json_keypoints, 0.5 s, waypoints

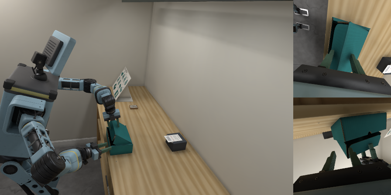R 438 -248 952, 92 38 -11, -38 92 -1, 40. L 510 -89 991, 22 0 -98, 98 -5 22, 50. Base. Camera 262 -1230 1754, 35 84 -41, 94 -33 10
{"right": {"points": [327.7, -293.2, 964.5, 449.6, -275.5, 952.2, 426.5, -219.8, 951.5]}, "left": {"points": [484.2, -88.3, 1107.8, 544.3, -90.4, 998.2, 476.1, -87.2, 983.0]}, "base": [0.0, 0.0, 0.000]}

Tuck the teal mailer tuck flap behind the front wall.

{"right": {"points": [327.9, -293.1, 964.4, 449.7, -275.5, 952.1, 426.7, -219.8, 951.4]}, "left": {"points": [438.2, -85.6, 1065.4, 530.4, -89.1, 981.8, 474.7, -86.6, 946.4]}, "base": [0.1, 0.0, 0.000]}
